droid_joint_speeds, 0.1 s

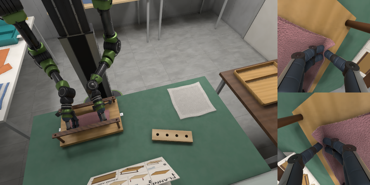R joints -25 -13 98 121 40 78, 503 -119 860, 45 1 -89, -85 30 -43, 2, tips 0 -11 146, 12 7 147, -12 9 146. L joints -33 -10 95 -62 -48 -97, 501 73 861, 45 0 -89, 85 32 43, 0, tips 0 9 145, 12 -6 147, -12 -8 146. Torso joints 732. Base. Camera 1003 215 1773, -59 12 -80, 25 97 -4

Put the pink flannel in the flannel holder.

[0.00, 0.00, 0.00, 0.00, 0.00, 0.00, 1.00, 0.000, -0.120, 0.033, 0.000, 0.121, 0.027, 0.000, 0.110, 0.020, 0.00, 0.00, 0.00, 0.00, 0.00, 0.00, 1.00, 0.000, 0.119, 0.037, 0.000, -0.115, 0.025, 0.000, -0.095, 0.020, 0.000, 0.000, 0.000, 0.00]
